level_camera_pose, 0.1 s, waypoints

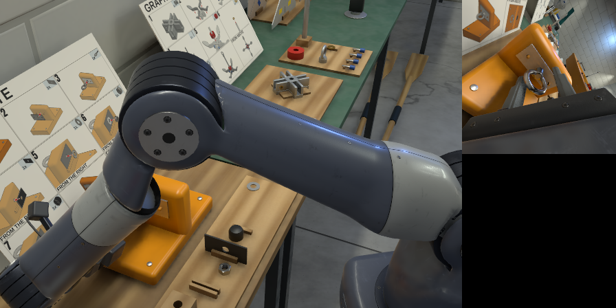R -174 581 625, 41 23 88, 37 -93 7, 49. Base. Camera 666, 0 59 80, 100 1 0
R457645406541523588537407507049 B500500500

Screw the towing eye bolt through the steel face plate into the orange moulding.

R456647406541523588536407507049
